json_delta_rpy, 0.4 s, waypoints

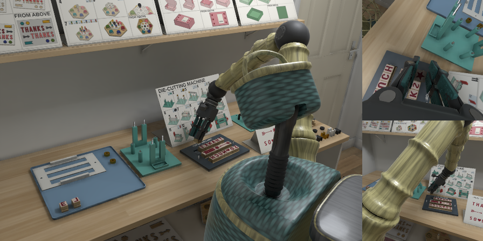R 651 -475 117, 5 53 -84, 99 -11 -1, 26. Camera -225 672 914, 58 -68 -45, -75 -66 3

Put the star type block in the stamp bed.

{"arm": {"position": {"x": 2.7, "y": -4.4, "z": -31.6}, "rotation": {"roll": -0.5, "pitch": -0.1, "yaw": -1.7}, "grip": 0.00}}
